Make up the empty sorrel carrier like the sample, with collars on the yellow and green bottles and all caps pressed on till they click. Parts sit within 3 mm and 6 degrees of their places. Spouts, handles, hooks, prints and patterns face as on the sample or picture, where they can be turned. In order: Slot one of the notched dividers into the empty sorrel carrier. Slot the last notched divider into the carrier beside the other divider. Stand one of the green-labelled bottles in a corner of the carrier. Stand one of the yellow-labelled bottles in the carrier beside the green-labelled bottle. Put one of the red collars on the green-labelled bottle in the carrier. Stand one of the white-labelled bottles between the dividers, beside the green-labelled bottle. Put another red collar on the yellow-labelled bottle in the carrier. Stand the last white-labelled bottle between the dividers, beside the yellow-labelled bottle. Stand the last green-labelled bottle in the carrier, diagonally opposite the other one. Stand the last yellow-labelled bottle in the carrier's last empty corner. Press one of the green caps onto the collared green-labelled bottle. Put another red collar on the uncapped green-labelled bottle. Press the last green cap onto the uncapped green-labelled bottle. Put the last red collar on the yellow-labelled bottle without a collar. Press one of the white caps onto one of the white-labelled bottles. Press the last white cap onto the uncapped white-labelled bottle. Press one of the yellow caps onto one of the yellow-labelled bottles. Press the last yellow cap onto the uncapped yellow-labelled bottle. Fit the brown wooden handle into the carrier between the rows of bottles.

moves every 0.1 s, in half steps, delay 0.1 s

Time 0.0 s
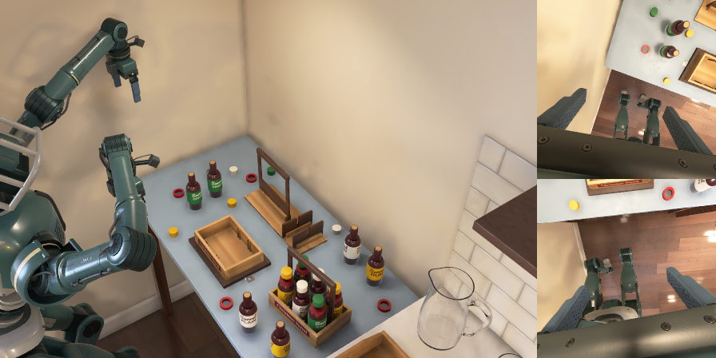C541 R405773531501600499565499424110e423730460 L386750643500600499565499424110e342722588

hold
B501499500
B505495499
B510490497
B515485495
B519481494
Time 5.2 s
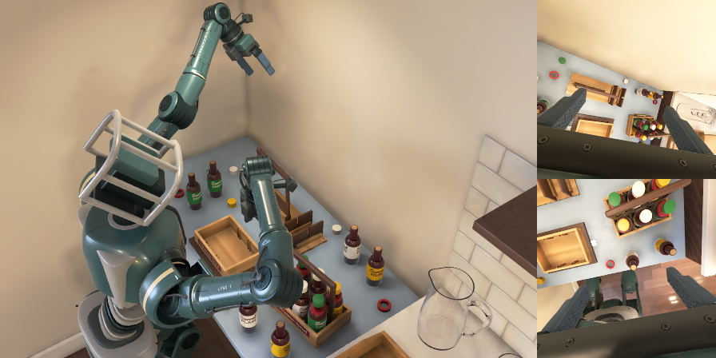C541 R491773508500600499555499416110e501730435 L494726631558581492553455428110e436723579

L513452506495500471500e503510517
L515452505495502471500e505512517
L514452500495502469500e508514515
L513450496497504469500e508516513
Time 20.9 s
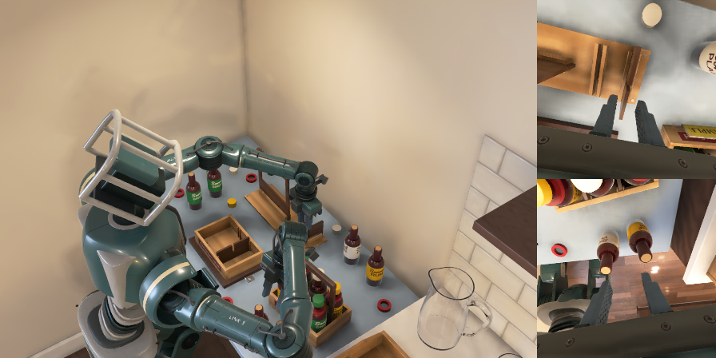C541 R500807477472593477566501424043e505763415 L525835576500600499555500416027e452772593

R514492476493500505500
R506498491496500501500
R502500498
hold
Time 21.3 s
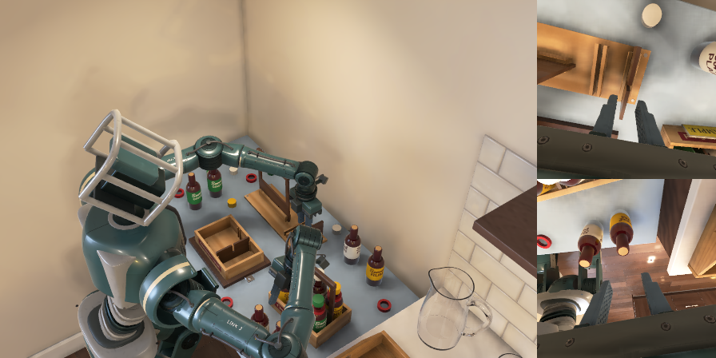C541 R502805473469591474566501425043e504764414 L525835576500600499555500416027e452772593

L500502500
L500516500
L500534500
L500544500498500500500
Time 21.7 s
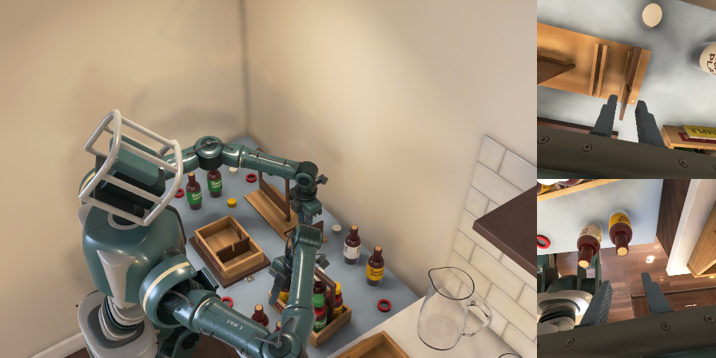C541 R502805473469591473566500425043e504764414 L525837576500600499555500416027e452774593

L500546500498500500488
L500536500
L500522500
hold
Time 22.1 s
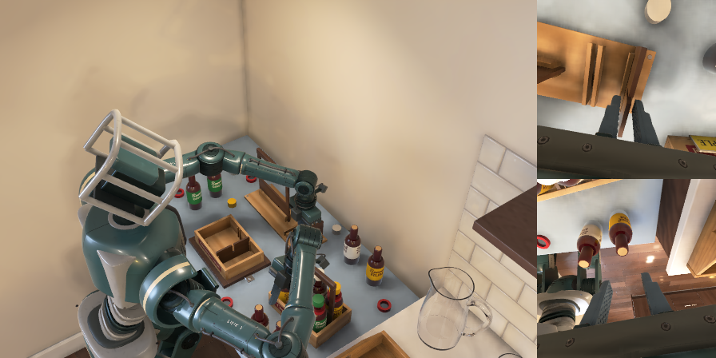C541 R502805473469591473566500425043e504764414 L525845576500600498555499416015e452778593

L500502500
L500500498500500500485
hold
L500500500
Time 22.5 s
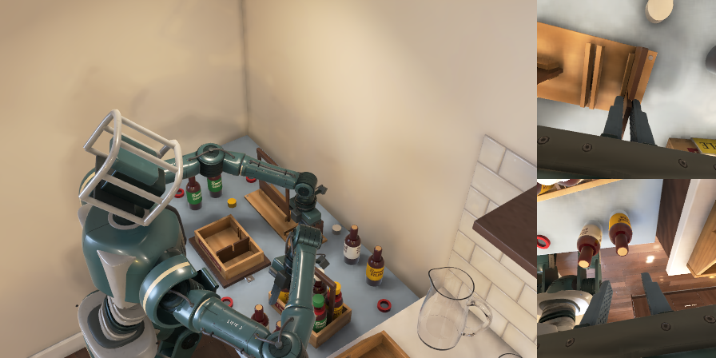C541 R502805473469591473566500425043e504764415 L525846576500600498555499416006e452779593

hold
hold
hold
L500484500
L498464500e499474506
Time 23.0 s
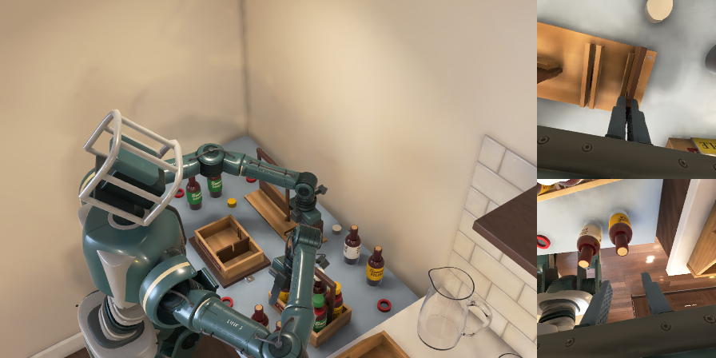C541 R502806473469591473566500425043e504764414 L525845576500600498555499416005e452778593

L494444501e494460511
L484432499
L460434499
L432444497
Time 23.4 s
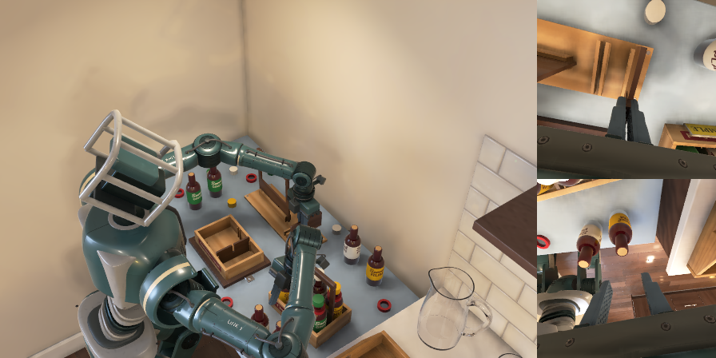C541 R502806473469591473566500425043e504764414 L520832576500600499555499416005e449769599

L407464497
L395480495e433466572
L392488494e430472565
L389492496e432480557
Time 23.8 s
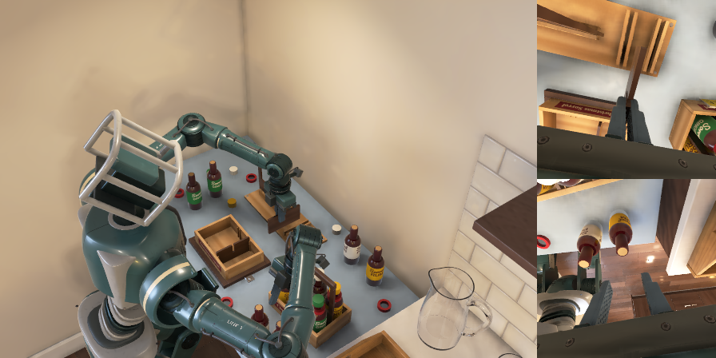C541 R502806473469591473566500425043e504764414 L499826575501600499555499416005e435762614

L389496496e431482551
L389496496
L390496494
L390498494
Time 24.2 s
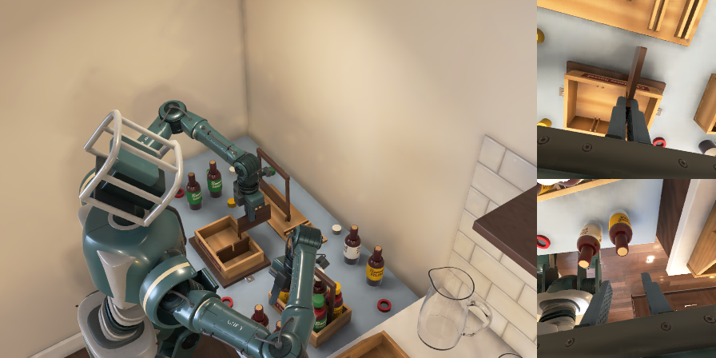C541 R502805473469591473566500425043e504764414 L478825575501600499555499416005e424759622

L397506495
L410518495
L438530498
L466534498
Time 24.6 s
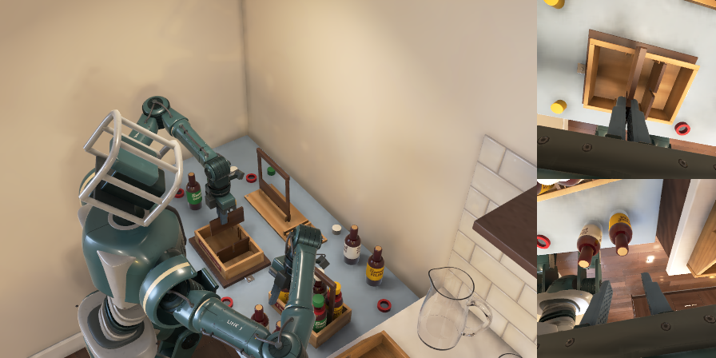C541 R502805473469591473566500425043e504764414 L458827574500600499555499416005e410759630

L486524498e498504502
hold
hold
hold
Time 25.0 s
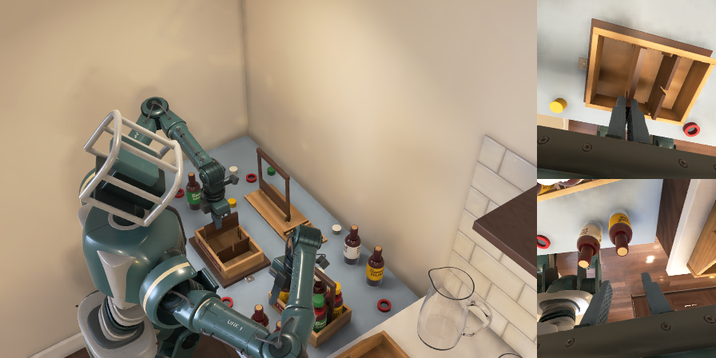C541 R502805473469591473566500425043e504764415 L455831574500600499555499416005e408761631

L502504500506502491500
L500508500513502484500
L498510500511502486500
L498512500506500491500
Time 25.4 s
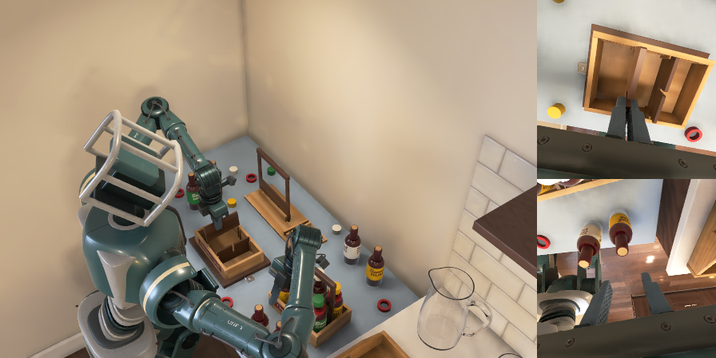C541 R502805473469591473566500425043e504764415 L455832574507600505554500416005e408761630

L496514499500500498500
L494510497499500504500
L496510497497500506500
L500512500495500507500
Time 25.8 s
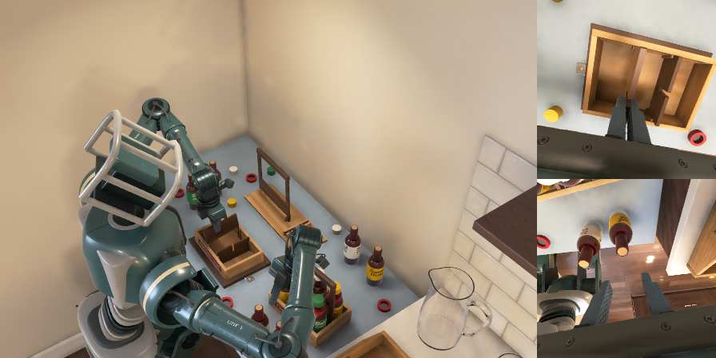C541 R502805473469591473566500425043e504764415 L454835573508600505554500416005e409762631

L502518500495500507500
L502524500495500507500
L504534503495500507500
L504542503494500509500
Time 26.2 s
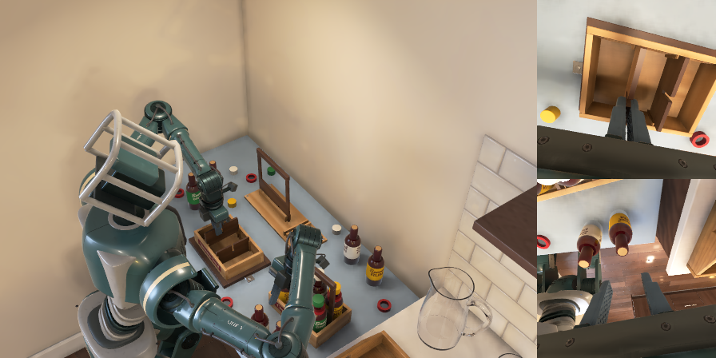C541 R502805473469591473566500425043e504764415 L455841574502600501554500416005e410766631

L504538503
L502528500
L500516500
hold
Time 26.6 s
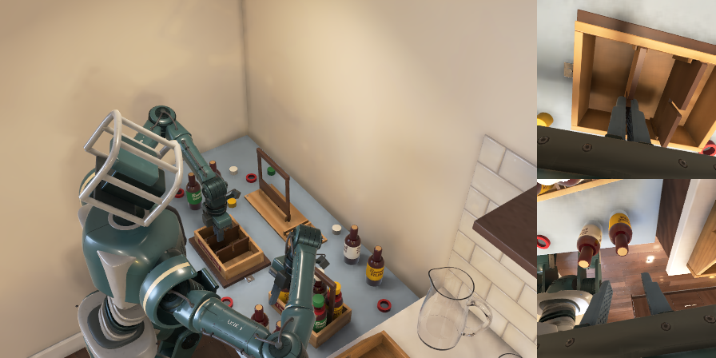C541 R502805473469591473566500425043e504764415 L455847574499600500554500416005e411769631

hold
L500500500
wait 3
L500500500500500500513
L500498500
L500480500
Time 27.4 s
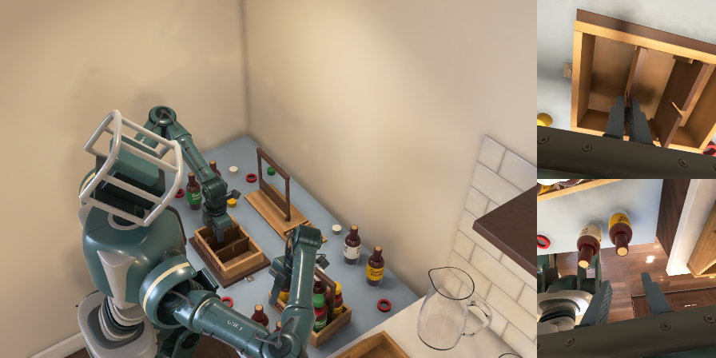C541 R502805473469591473566500425043e504764415 L455847574499600500554500416017e411769631

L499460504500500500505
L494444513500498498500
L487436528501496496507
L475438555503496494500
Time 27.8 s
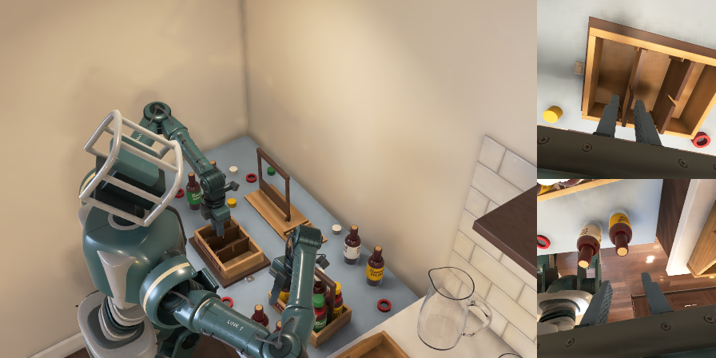C541 R502806473469591473566500425043e504764415 L454836577501600500555499417029e405764632

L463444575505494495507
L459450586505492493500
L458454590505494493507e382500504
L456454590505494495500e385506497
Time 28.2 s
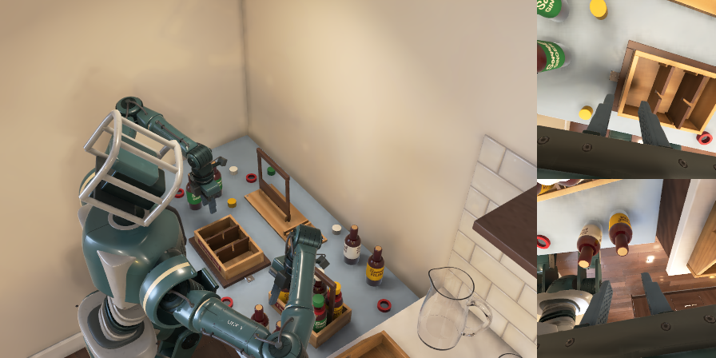C541 R502805473469591473566500425043e504764415 L447825592506600503559499419041e387763635

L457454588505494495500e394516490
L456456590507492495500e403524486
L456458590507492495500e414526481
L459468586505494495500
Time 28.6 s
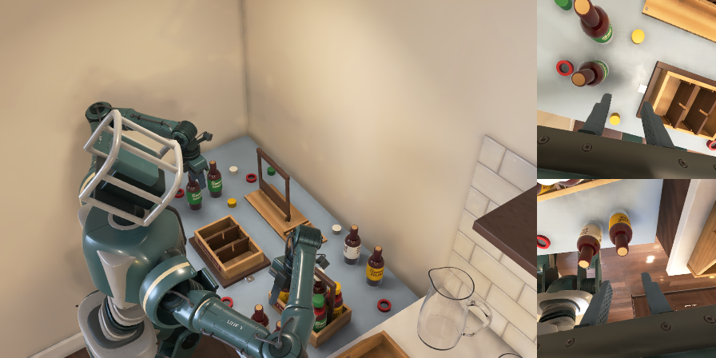C541 R502806473469591473566500425043e504764414 L437816612510599507562499422043e363766633

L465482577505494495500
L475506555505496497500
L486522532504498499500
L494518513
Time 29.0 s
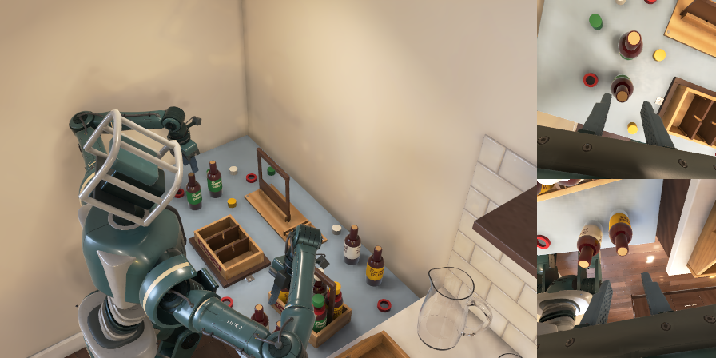C541 R502805473469591473566500425043e504764414 L430814627513599511565499424043e349773629

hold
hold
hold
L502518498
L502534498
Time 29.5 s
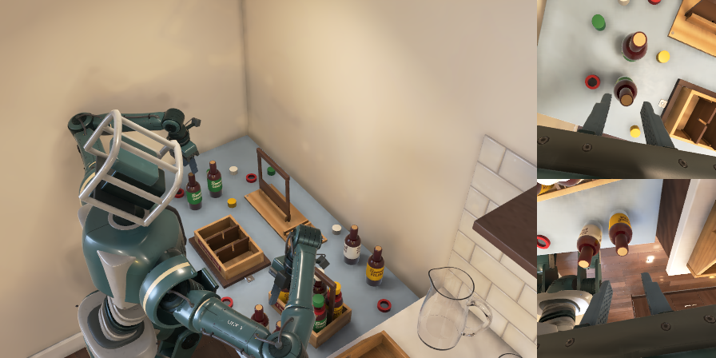C541 R502805473469591473566500425043e504764415 L430815627513598511565500424043e349773629

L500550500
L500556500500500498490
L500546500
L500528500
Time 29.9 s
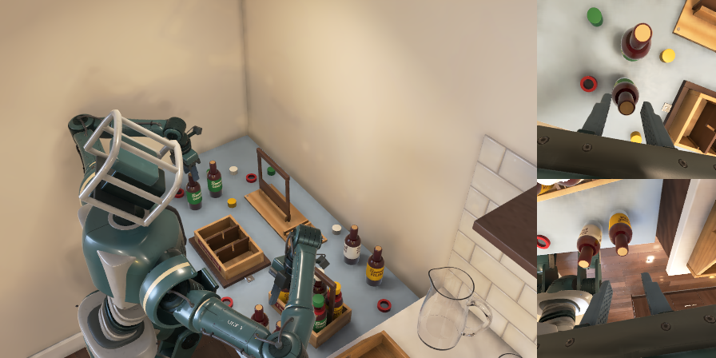C541 R502805473469591473566500425043e504764415 L431825627514598511565500424043e348775628

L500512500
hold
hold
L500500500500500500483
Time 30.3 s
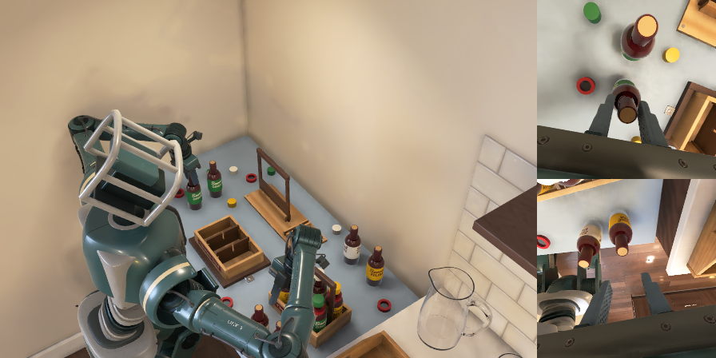C541 R502805473469591473566500425043e504764415 L431829627514598511565499424033e348775628

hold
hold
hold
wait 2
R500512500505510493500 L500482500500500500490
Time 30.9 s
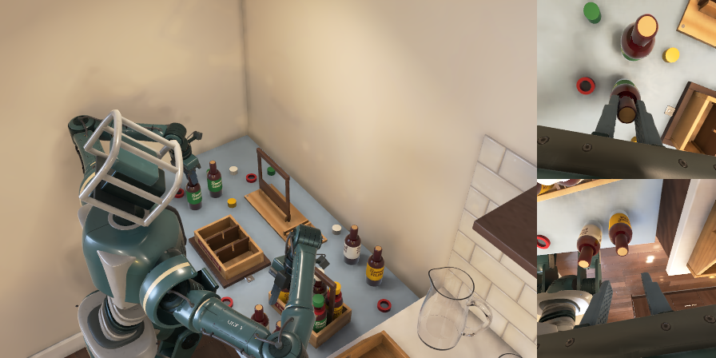C541 R502805473469591473566500425043e504764415 L431829627514598511565499424024e348775628

R500526502510520488500 L503464496500504500500
R500532502511526484500 L513446484500508500500
R502534502511528482500 L525436470500510500500
R502534502511524484500 L540442454500512498500
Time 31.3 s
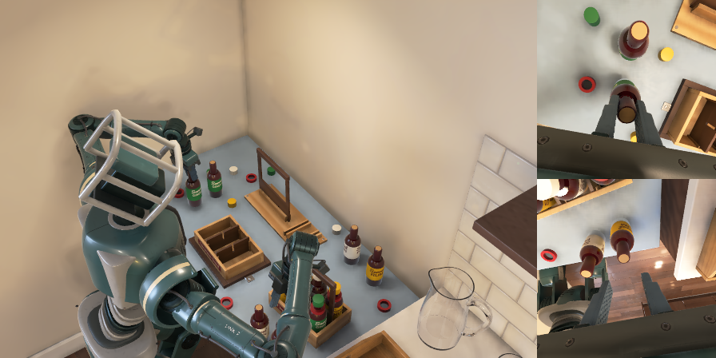C541 R502811473475595483554499416043e500768409 L432820625514598510562499422024e351773630

R502530500508518487500 L549456439500514498500e562458519
R502518500503510492500 L557470428500516500500e578452519
L561478425500516500500e584452516
L562484423500516500500e594456510
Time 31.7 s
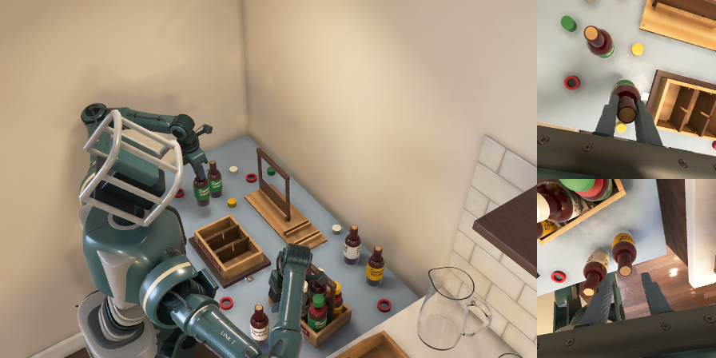C541 R502816473481598490544499410043e498771406 L441812613515598509555499416024e362766633

L562482423500514500500e595458504
L559482425500514500500e596460496
L556484430500514498500e587464490
L544488445498510498500e567474489
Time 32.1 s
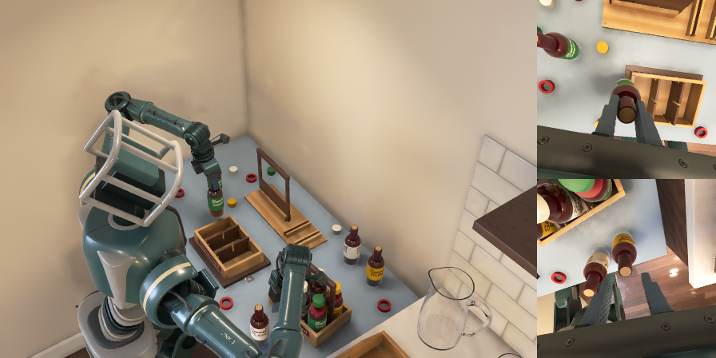C541 R502816474481598490544499410043e498771406 L456809594516598508544500410024e388755633

L529490462498506500500e546484490
L515494482e523492494
hold
hold
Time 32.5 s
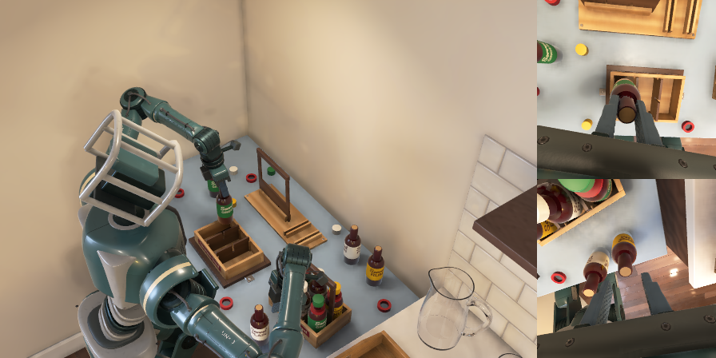C541 R502816473481598490544499410043e498771406 L461807587516599506540499408024e394752632

hold
R498516500 L498508500
R498534500 L496520499
R498550500 L496534499500502500500
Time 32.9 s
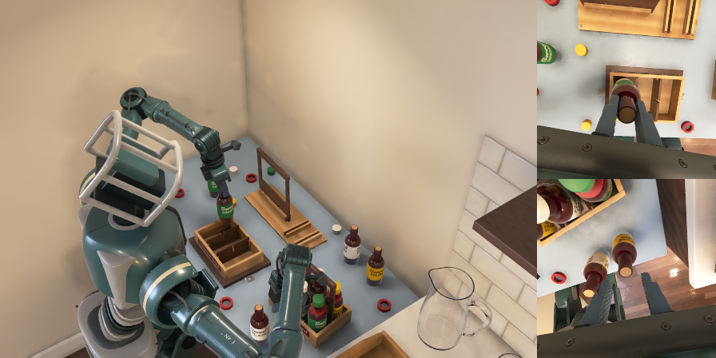C541 R502817474481598490544499410043e498771406 L461808587516598506540499408024e394753632

R498556500500500500490 L500542502
R500544498 L500548500
R500526498500500498478 L500550500
R500512500 L498544500
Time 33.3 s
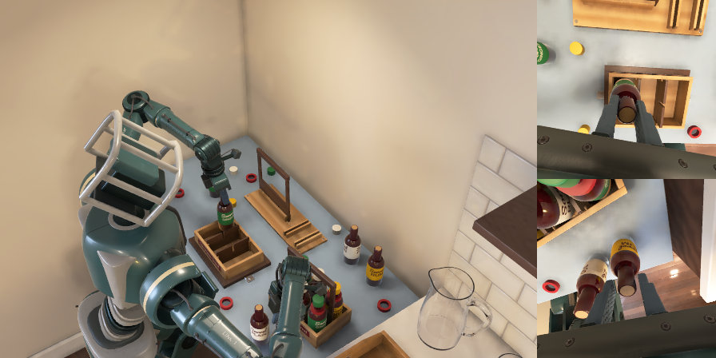C541 R502828473481598490544499410033e497773405 L461817588517598506540499408024e395757633

L498536500e506510501
L500524500
L500516498
R500504500500500500490
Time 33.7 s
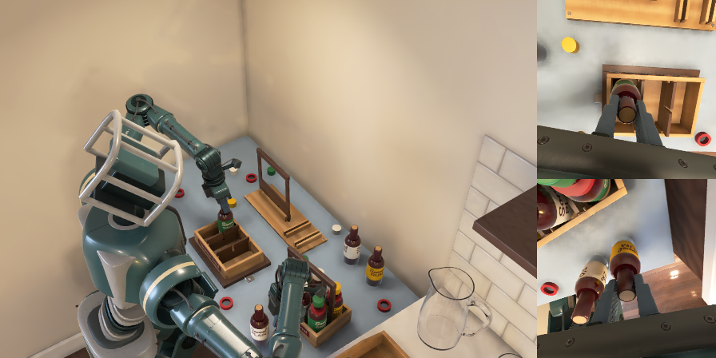C541 R502829473482598490544499410024e497774405 L461826588517598506540499408024e396760633

L500500500
hold
hold
R500482500500502500500 L500500500500500500512
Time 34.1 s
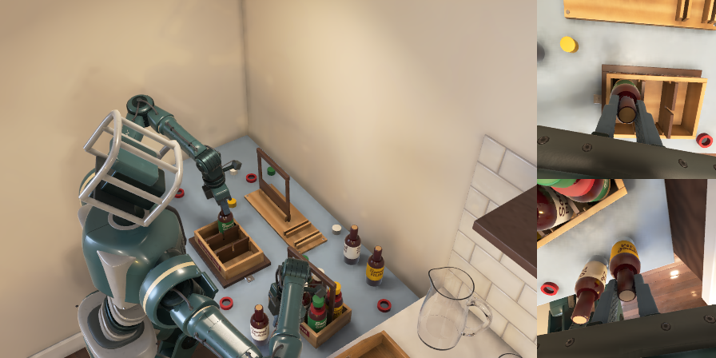C541 R502829473482598490544499410023e497774405 L461827588517598506539499408024e396760634

R500458500500504500500
R500428502500506500500
R500406502500510500500 L500498500
R500394502500512500500 L500482500
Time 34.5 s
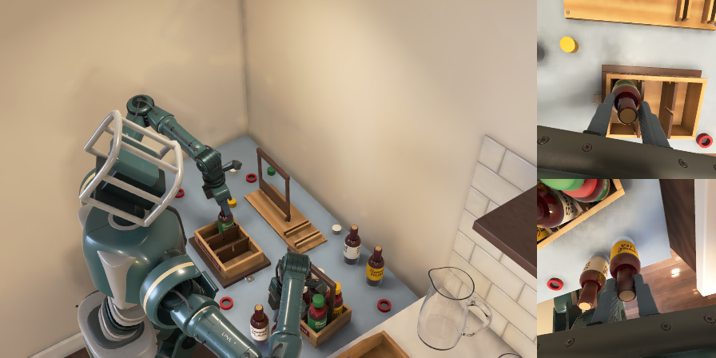C541 R502821473481598490542499409023e497772405 L461827588517598506539499408036e396760634

R500394502500512500500e507468509 L498460502500500500503
R497396504500512500500 L495440505
R495400507500512500500 L490432511500500502503
R491416519500510500500 L478452525497498504500
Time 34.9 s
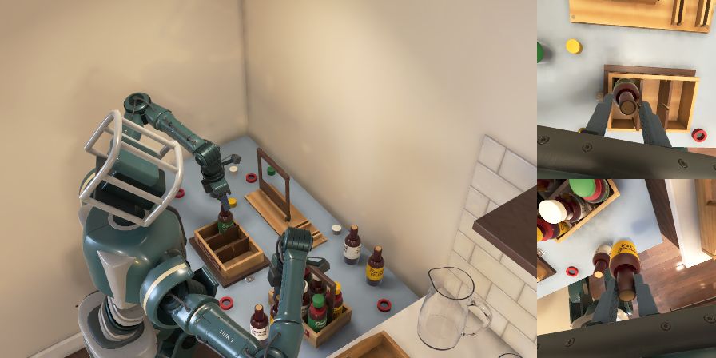C541 R502798474480598492533499406023e499766408 L461819588517598506539499408039e394758633

R484434532500510498500 L463482540497498506505
R473458550500510500500 L450516558e426522508
R463478565500508500500 L440540567499500506505
R456500580500510500500e523450555 L437552571499498506500
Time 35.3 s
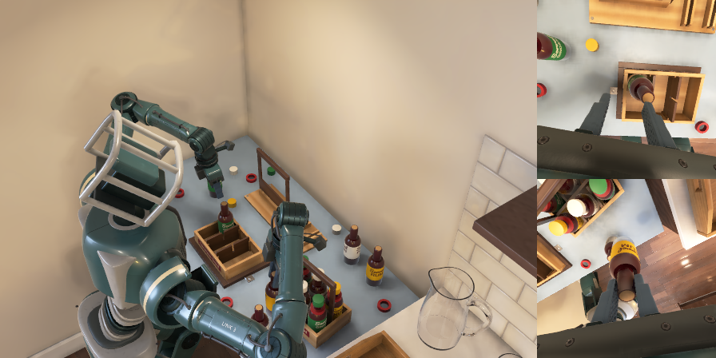C541 R497783482480598494525499403023e504755417 L452815598513599505540499408051e378761635

R453516587500512500500e524452565 L438556569497498506505
R451522589500512500500e524456573 L438558569497498506500
R450524591500512500500e521456581 L438556569499498508504
R450524591500514500500e518460586 L438556569499498508500
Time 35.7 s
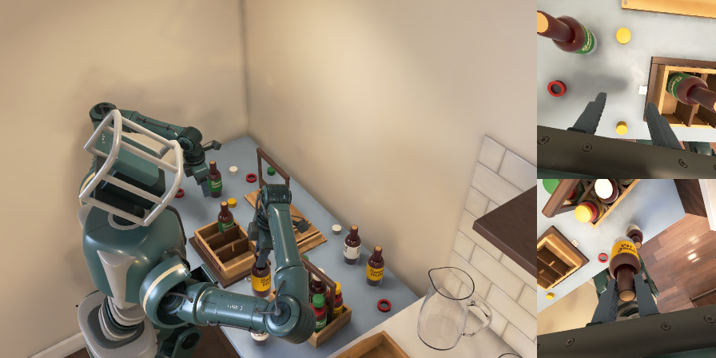C541 R489786499480598495518498402023e508747428 L440826612510599503541499409057e363768634

R452524591500514500500e515464592 L438556569499498506500
R452524593502512500500e508466597 L438556569499498506500
R450524593502512500500e503470600 L440554569497498506500
R450524591500512500500e497474603 L440554567497498506500
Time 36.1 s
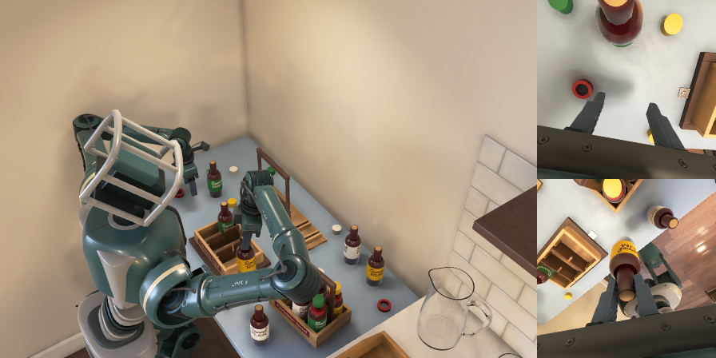C541 R478791518480598497509498400023e511739448 L427838627505600502543500410061e349775629

R452524591500512500500e491478604 L443550563499498506500
R452524593502514500500e483484603 L455540549
R452522593502514500500e477490600 L470528535500500502500
R452524591502512500500e473496599 L485514518
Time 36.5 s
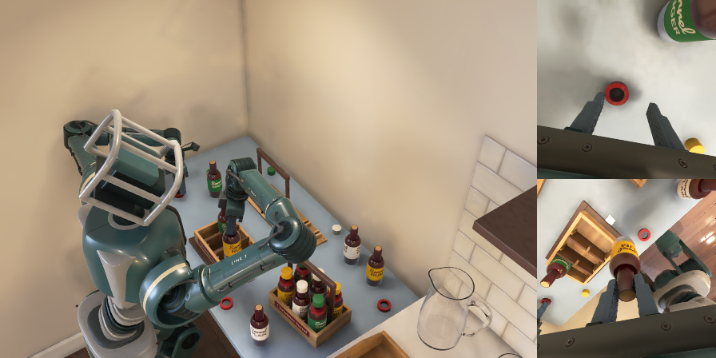C541 R467797538480598499499498400023e510734471 L415848640501600500544499410061e343778625

R452524591500512500500e467498598
R452524591500512500500e462502595 L500498500
R452524593502512500500e456508590
R454522592502512500500 L500500500
